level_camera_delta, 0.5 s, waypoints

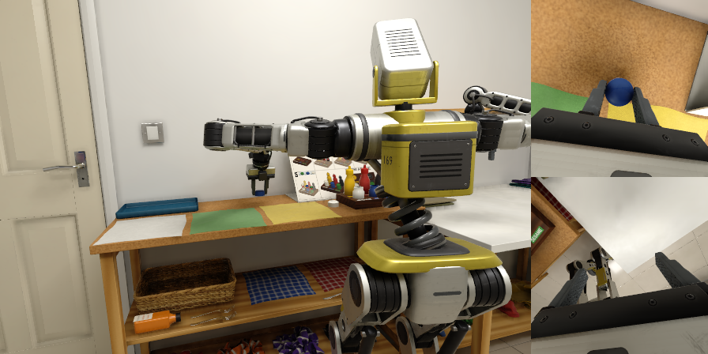R 716 109 1018, 0 100 0, 98 0 -22, 110. L -35 240 1212, -9 93 37, 97 0 24, 42. Base. Camera 301, -1 15 99, 100 4 0

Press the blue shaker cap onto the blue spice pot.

R500500500 L563445479500500500490 B500500500
